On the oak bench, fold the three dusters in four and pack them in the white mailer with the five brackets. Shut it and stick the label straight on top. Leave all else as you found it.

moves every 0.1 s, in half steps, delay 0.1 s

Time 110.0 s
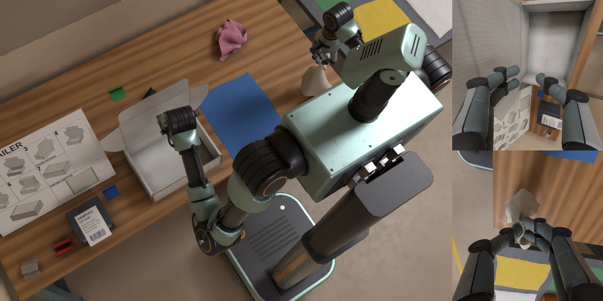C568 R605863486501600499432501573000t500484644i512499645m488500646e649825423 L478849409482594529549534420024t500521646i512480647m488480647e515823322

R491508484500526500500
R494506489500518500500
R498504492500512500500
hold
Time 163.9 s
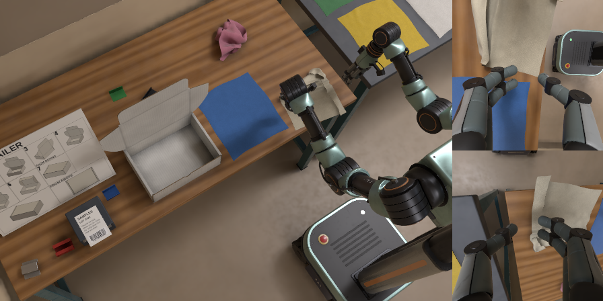C568 R643892486479597485419475448031t500476646i512524646m488523647e699858430 L590892451527595516554499416031t500524646i512477646m488477646e616858376

hold
hold
hold
hold
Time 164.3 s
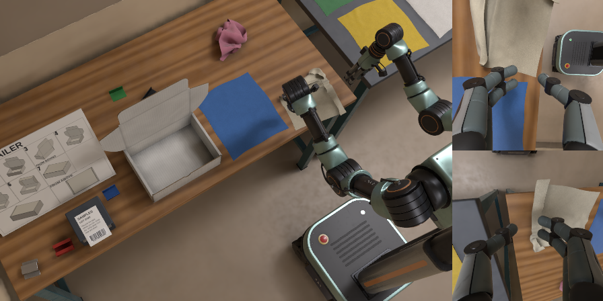C568 R644891484479597486419474447031t500476646i512524646m488523647e699858430 L591891450526595516554500416031t500524646i512477646m488477646e616858376

R501498497
R504496494501502502500 L503498497
R505496490499506504500 L502500499
R504498488501512508500 L501502504499500503500
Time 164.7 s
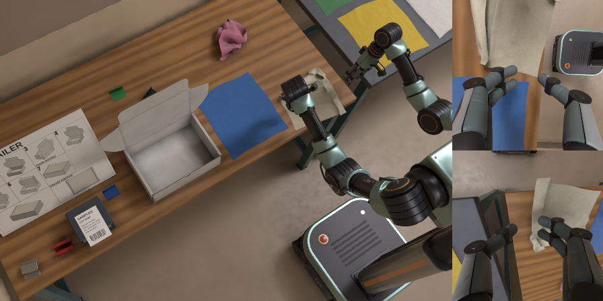C568 R644891484478597486419474448031t500476646i512524646m488523647e699858430 L591891450526595516554499416031t500524646i512477646m488477646e616858376

R506500485500518513500 L499504509
R508500480501524515500 L499506511497500505500
R511502475499526517500 L499506509497500505500
R510502473500526519500 L501508508497500505500
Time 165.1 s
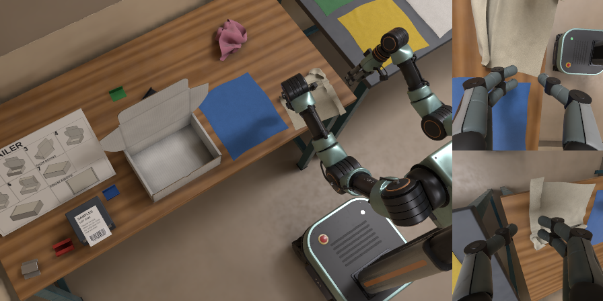C568 R645891481468594490415467460031t500476646i512524646m488523647e706863422 L591893452524596515554499416031t500524646i512477646m488477646e617857378

R509502476502526518500 L499508509497500505500
R509502476502528518500 L499508511497500505500
R509502476500528519500 L497508511497500505500
R509504476500526519500 L499508509499500504500
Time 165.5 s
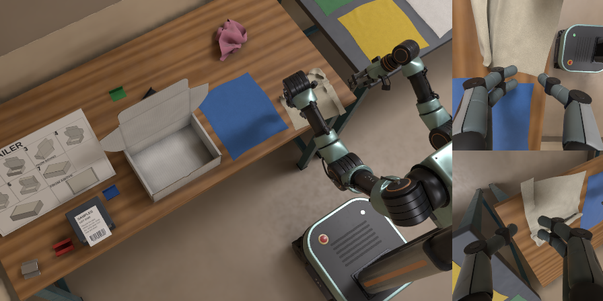C568 R646891477456590497414457475031t500476646i512524646m488523647e711867415 L590894454521597513554499416031t500524646i512477646m488477646e617856380

R509504476500528519500 L499508509499500504500
R508504474499528521500 L499510509497500505500
R508504474497526522500 L499508509497500505500
R509506476497528524500 L499510509497500505500
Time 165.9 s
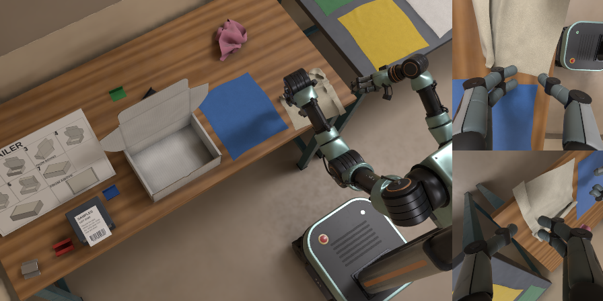C568 R647892472443581508418443494031t500476646i512524646m488523647e721870401 L589897457518598511554500416031t500524646i512477646m488477646e618854382

R509506476497528524500 L499510509497500505500
R508506474498524526500 L499510509497500505500
R508506474500518525500 L498508507
R509510476504514524500 L498508507497500505500
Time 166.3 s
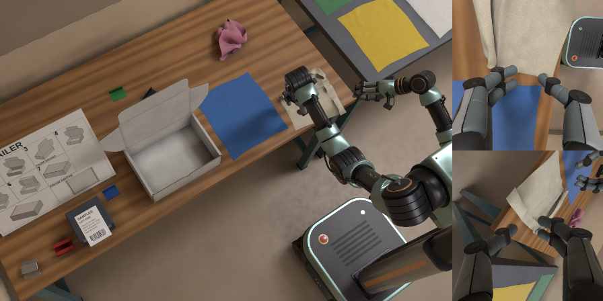C568 R649893468433572517428431508031t500476646i512523646m488523647e727870391 L589899459515598509554500416031t500524646i512477646m488477646e618853384

R508514474506512525500 L498510507497500505500
R506518475506512525500 L501510508497500505500
R507520477506512525500 L498510507
R506522475507510527500 L498512507499500503500
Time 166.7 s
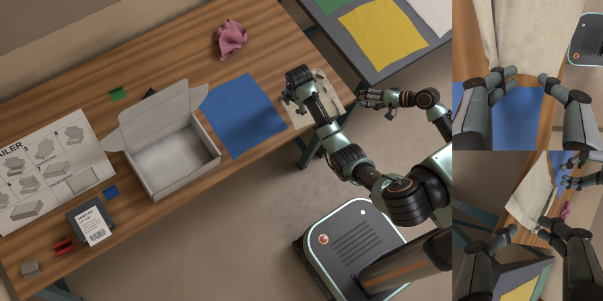C568 R650896463423558526443419512031t500476646i512523646m488523647e735867379 L589902461512599507554500416031t500524646i512477646m488477646e618852386

R508524474506510530500 L497512505
R508526474504510532500 L498510507499500503500
R508530474504510532500 L498510507499500504500
R507530477504510530500 L500510506497500505500
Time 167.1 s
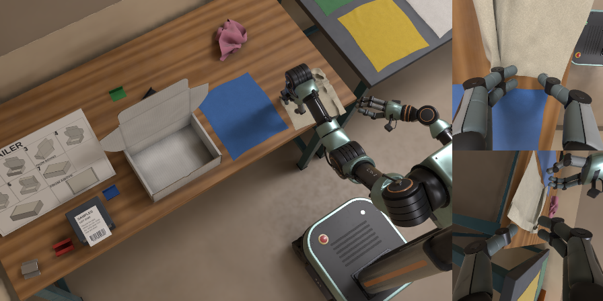C568 R651901458415540534462408512031t500476646i512523646m488523647e741864371 L588904462511599506554500416031t500524646i512477646m488477646e617850387

R507530477503510528500 L499510504497500505500
R506528479502510527500 L497510505
R506526481502510525500 L499510504499500503500
R504518486502506518500 L501506502499500503500
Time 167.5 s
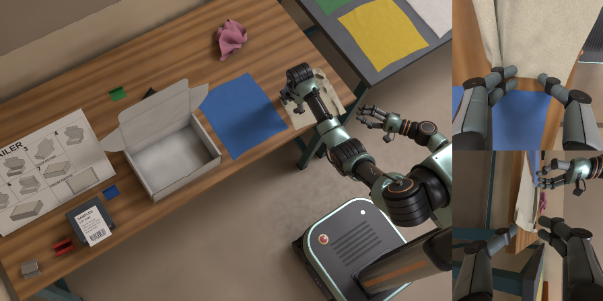C568 R652907454412522541482402513031t500476646i512523646m488523647e743862368 L587907464507600505554500416031t500524646i512477646m488477646e617849389

R503512491502504512500 L501502502499500503500
R503502495502502508500
hold
R499498498
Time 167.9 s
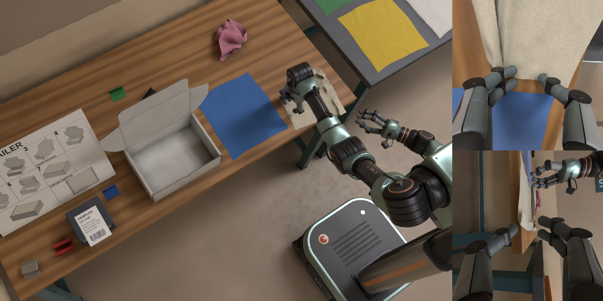C568 R653910452412512545493401512031t500476646i512523646m488523647e742863368 L587908464506600504554500416031t500524646i512477646m488477646e617848390

hold
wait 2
L502502499
L504504499
L504510499501500502500
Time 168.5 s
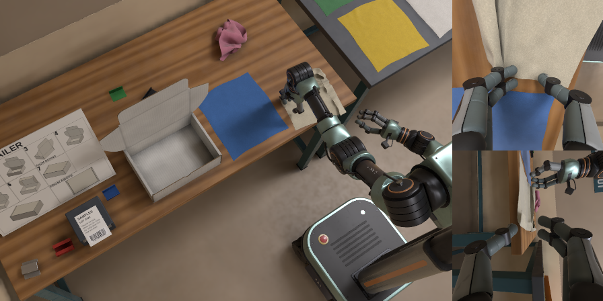C568 R653910452411512545493401512031t500476646i512523646m488523647e742863368 L587909465506600504554500416031t500524646i512477646m488477646e617848390

L506514498
L508518499499500503500
L506516500
L504510499
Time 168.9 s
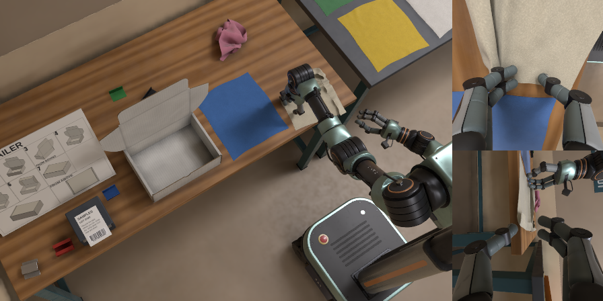C568 R653910452411512545493401512031t500476646i512523646m488523647e742863368 L589912465505600503554500416031t500524646i512477646m488477646e618848390

L502506499
L501502497
L501502497
hold
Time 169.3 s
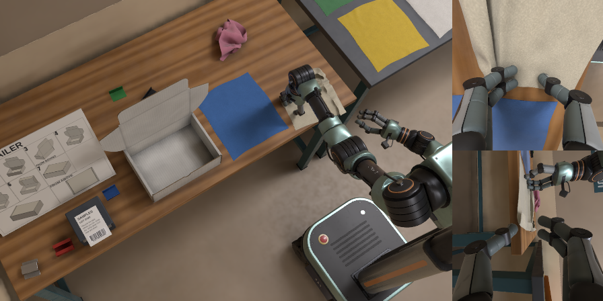C568 R653910452411512545493401512031t500476646i512523646m488523647e742863368 L589913465504600503554501416030t500524645i512477646m488477646e618848390

Lm500499501
hold
L503502495501498497500
L504500492504496492500t500499500i500501501
L505500490505496490500
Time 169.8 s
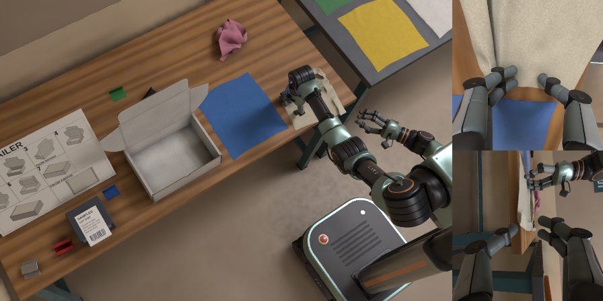C568 R653910452411512545493401512031t500476646i512523646m488523647e742863368 L589913465506600505555501417030t500524645i512477647m488477647e618848390

L506502487505494490500
L510502484505492490500
L510502480505490490500t500501500i500500499
L512502479503490491500
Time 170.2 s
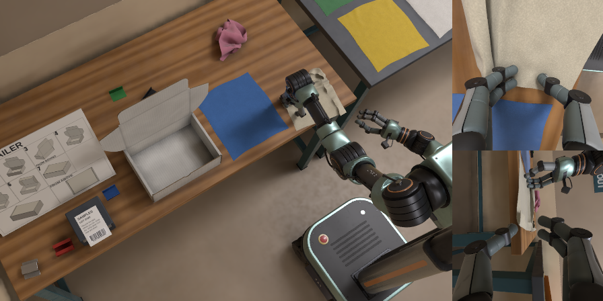C568 R653910452411512545493401512031t500476646i512523646m488523647e742863368 L590913462512599510560501420030t500524645i512478647m488476647e618852385

L510504480503492491500m500501500
L510504480503490489500
L512504479501490489500m500502500
L512504479501492491500m500503500
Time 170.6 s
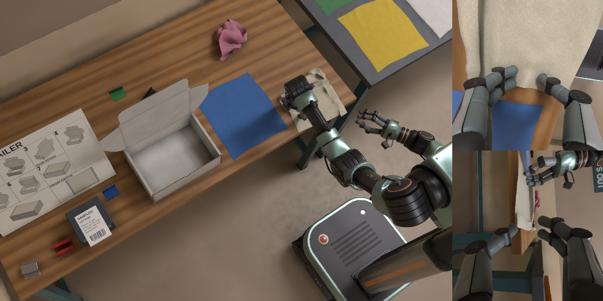C568 R653910452411512545493401512031t500476646i512523646m488523647e742863368 L592912459517598513565499424031t500524645i512477646m488475647e619855381

L511504482501492491500
L508504487
L505504490499496496500m500503500
hold
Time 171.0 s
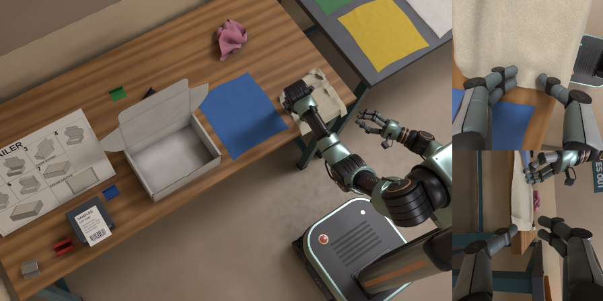C568 R653910452411512545493401512031t500476646i512523646m488523647e742863368 L593912458520597515567498426031t500524645i512477646m488476647e620857379

Lm500504500
hold
hold
hold
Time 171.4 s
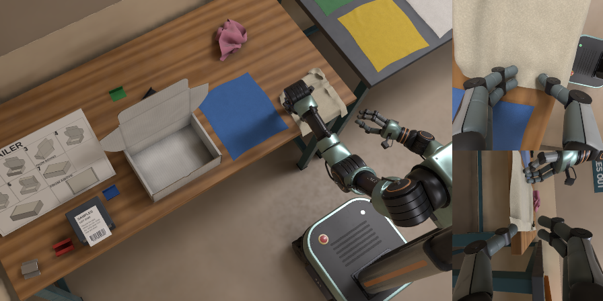C568 R653910452411512545493401512031t500476646i512523646m488523647e742863368 L593912457520597516568498427030t500524645i512477646m488477647e620857379

hold
hold
R502496499497500497500
R503492501492500496500
R502488506487500492500 Lm500501500
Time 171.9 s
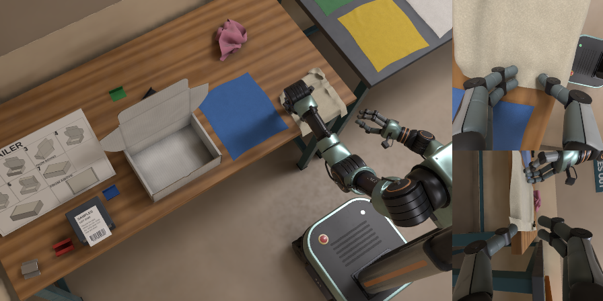C568 R653910452412514545491401513031t500476646i512523646m488523647e742863368 L593912457520597515568498427030t500524645i512477646m488478647e620857379

R502484508481498487500
R502480512474498485500
R502480512472498484500
R498480513471500482500
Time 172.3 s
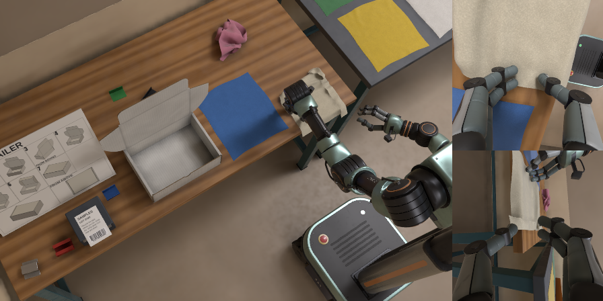C568 R653907454413528541483405528031t500476646i512523646m488523647e743862367 L593912457520597515568498427030t500524645i512477646m488478647e620857379

R499482515468500481500 Lm500501500
R496486514468500481500
R494490515468498481500
R494490515468498481500
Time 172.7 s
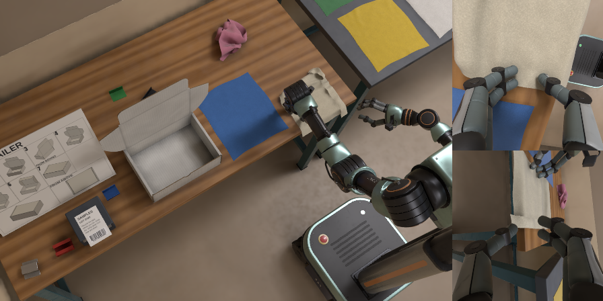C568 R653904457418547532471417547031t500476646i512523646m488523647e742864371 L593912457520597515568498427030t500524645i512477646m488478646e620857379

R492490515468500481500 Lm500501500
R492494513468500481500 Lm500500501
R490496514469498483500 Lm500499500
R487498513468498481500
